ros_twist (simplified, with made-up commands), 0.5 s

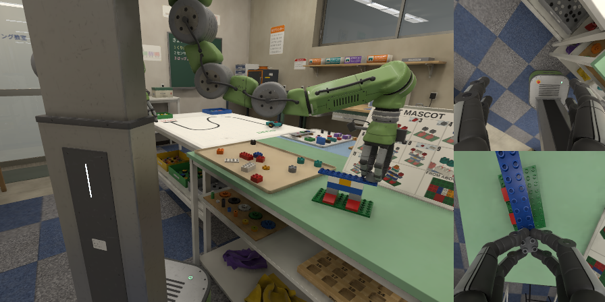R 81 -729 113, -1 0 -100, 85 -52 -1, 0, tips 20 -7 145, 18 8 146, -18 10 145, -18 -11 147. L 396 229 157, 0 0 -100, 0 -100 0, 126, tips 18 74 147, 18 -74 147, -18 -74 147, -18 74 147. Base. Camera -630 -495 369, 92 25 -30, 27 -96 1

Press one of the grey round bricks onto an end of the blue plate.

right_twist: {linear: {x: -0.006, y: 0.002, z: -0.002}, angular: {x: 0.00, y: 0.00, z: 0.00}}
right_gripper: {position: 0.000}
right_thumb: {thumb_x: 0.000, thumb_y: 0.000, thumb_z: 0.000}
right_index: {index_x: 0.000, index_y: 0.000, index_z: 0.000}
right_middle: {middle_x: 0.000, middle_y: 0.000, middle_z: 0.000}
right_ring: {ring_x: 0.000, ring_y: 0.000, ring_z: 0.000}
left_twist: {linear: {x: 0.000, y: 0.000, z: 0.000}, angular: {x: 0.00, y: 0.00, z: 0.00}}
left_gripper: {position: 0.126}
left_thumb: {thumb_x: 0.000, thumb_y: 0.000, thumb_z: 0.000}
left_index: {index_x: 0.000, index_y: 0.000, index_z: 0.000}
left_middle: {middle_x: 0.000, middle_y: 0.000, middle_z: 0.000}
left_ring: {ring_x: 0.000, ring_y: 0.000, ring_z: 0.000}
cmd_vel: {linear: {x: 0.000, y: 0.000}, angular: {z: 0.000}}
